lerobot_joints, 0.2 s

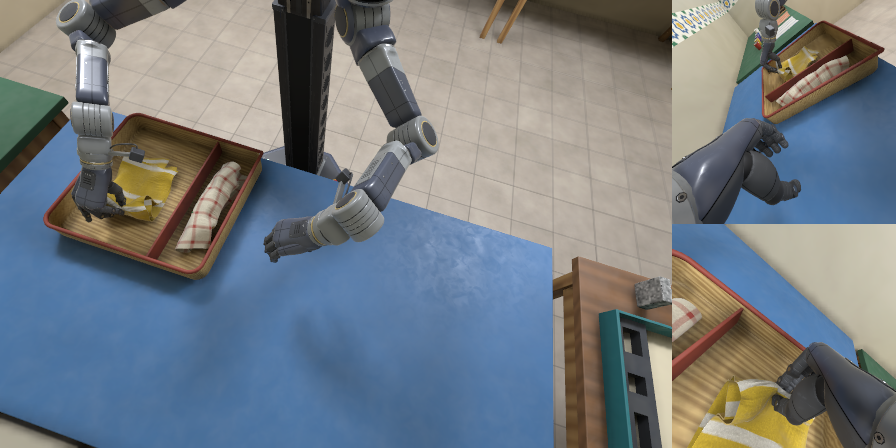R joints 50 67 -91 83 44 -57 40, 596 -237 49, 0 0 -100, 100 2 0, 1, tips 14 27 123, 21 43 123, 4 45 124, -12 47 122, -28 90 109. L joints 43 67 -58 64 88 -90 -63, 561 230 141, 0 0 -100, -21 98 0, 50, tips 15 -14 125, 21 -80 125, 4 -80 125, -12 -80 122, -28 -82 109. Torso joints 542. Base. Camera 815 347 817, -45 -6 -89, -31 95 9
{"right_j1.pos": 50.3, "right_j2.pos": 67.1, "right_j3.pos": -90.6, "right_j4.pos": 83.4, "right_j5.pos": 44.3, "right_j6.pos": -56.9, "right_j7.pos": 40.4, "right_grip.pos": 1, "right_thumb_x.pos": 14.1, "right_thumb_y.pos": 27.4, "right_thumb_z.pos": 123.3, "right_index_x.pos": 20.9, "right_index_y.pos": 42.9, "right_index_z.pos": 122.9, "right_middle_x.pos": 3.8, "right_middle_y.pos": 44.6, "right_middle_z.pos": 124.3, "right_ring_x.pos": -12.2, "right_ring_y.pos": 46.7, "right_ring_z.pos": 121.8, "right_little_x.pos": -27.7, "right_little_y.pos": 90.1, "right_little_z.pos": 108.9, "left_j1.pos": 42.5, "left_j2.pos": 67.3, "left_j3.pos": -57.7, "left_j4.pos": 63.8, "left_j5.pos": 88.1, "left_j6.pos": -90.2, "left_j7.pos": -63.4, "left_grip.pos": 52, "left_thumb_x.pos": 15.1, "left_thumb_y.pos": -14.3, "left_thumb_z.pos": 124.6, "left_index_x.pos": 21.2, "left_index_y.pos": -79.5, "left_index_z.pos": 125.3, "left_middle_x.pos": 3.6, "left_middle_y.pos": -79.7, "left_middle_z.pos": 124.9, "left_ring_x.pos": -12.4, "left_ring_y.pos": -79.8, "left_ring_z.pos": 121.6, "left_little_x.pos": -27.6, "left_little_y.pos": -81.8, "left_little_z.pos": 108.9, "t1.pos": 542.2, "forward.pos": 0.0, "left.pos": 0.0, "turn_left.pos": 0.0}

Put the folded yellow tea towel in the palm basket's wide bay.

{"right_j1.pos": 49.1, "right_j2.pos": 65.8, "right_j3.pos": -91.4, "right_j4.pos": 80.4, "right_j5.pos": 43.0, "right_j6.pos": -54.3, "right_j7.pos": 40.3, "right_grip.pos": 0, "right_thumb_x.pos": 16.1, "right_thumb_y.pos": 38.3, "right_thumb_z.pos": 120.5, "right_index_x.pos": 20.0, "right_index_y.pos": 38.6, "right_index_z.pos": 121.2, "right_middle_x.pos": 4.1, "right_middle_y.pos": 43.4, "right_middle_z.pos": 123.2, "right_ring_x.pos": -12.2, "right_ring_y.pos": 47.4, "right_ring_z.pos": 121.8, "right_little_x.pos": -27.5, "right_little_y.pos": 90.3, "right_little_z.pos": 109.0, "left_j1.pos": 42.5, "left_j2.pos": 67.4, "left_j3.pos": -57.7, "left_j4.pos": 63.9, "left_j5.pos": 88.2, "left_j6.pos": -90.3, "left_j7.pos": -63.3, "left_grip.pos": 53, "left_thumb_x.pos": 15.1, "left_thumb_y.pos": -14.2, "left_thumb_z.pos": 124.6, "left_index_x.pos": 21.3, "left_index_y.pos": -79.9, "left_index_z.pos": 125.2, "left_middle_x.pos": 3.6, "left_middle_y.pos": -79.8, "left_middle_z.pos": 124.9, "left_ring_x.pos": -12.4, "left_ring_y.pos": -80.2, "left_ring_z.pos": 121.6, "left_little_x.pos": -27.5, "left_little_y.pos": -82.0, "left_little_z.pos": 108.9, "t1.pos": 541.5, "forward.pos": 0.0, "left.pos": 0.0, "turn_left.pos": 0.0}
